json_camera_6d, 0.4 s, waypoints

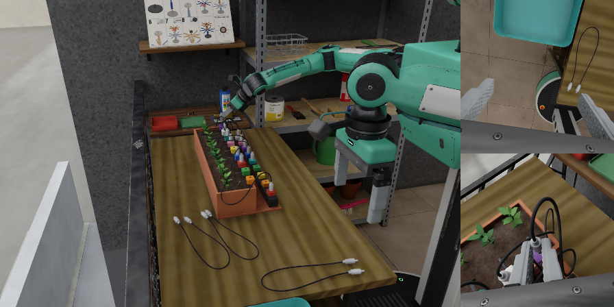R -29 -166 1629, -65 56 52, 30 -43 85, 13. L 222 75 661, 3 89 45, -20 -43 88, 110. Base. Camera 1569, -2 -89 -45
{"right": {"position": [-0.029, -0.166, 1.629], "rotation": [-0.695, -0.710, -0.112, 0.304, -0.431, 0.850], "gripper": 0.013}, "left": {"position": [0.222, 0.075, 0.661], "rotation": [-0.979, 0.114, -0.170, -0.203, -0.434, 0.878], "gripper": 0.110}, "base": [0.000, 0.000, 0.000]}

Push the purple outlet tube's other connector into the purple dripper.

{"right": {"position": [-0.028, -0.157, 1.632], "rotation": [-0.696, -0.709, -0.110, 0.304, -0.430, 0.850], "gripper": 0.000}, "left": {"position": [0.222, 0.074, 0.661], "rotation": [-0.979, 0.113, -0.171, -0.203, -0.435, 0.877], "gripper": 0.110}, "base": [0.000, 0.000, 0.000]}
